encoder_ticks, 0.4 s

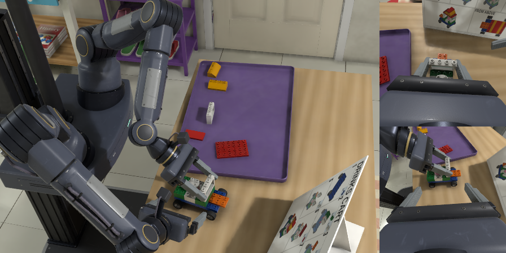R joints 42 32 8 92 31 73 50, 449 -308 120, 15 81 -57, 98 -19 0, 110. L joints -32 67 28 94 65 -60 117, 493 -196 82, 77 -17 -61, -21 -98 0, 63. Torso joints 517. Base. Camera 691 -958 1093, -21 68 -71, 97 22 -7
2525,2410,2136,3090,2398,2875,2622,110,1682,2811,2363,3121,2786,1360,3375,63,517,0,0,2048

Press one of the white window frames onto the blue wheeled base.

2525,2410,2136,3089,2398,2875,2623,110,1682,2819,2361,3120,2783,1362,3379,53,517,0,0,2048
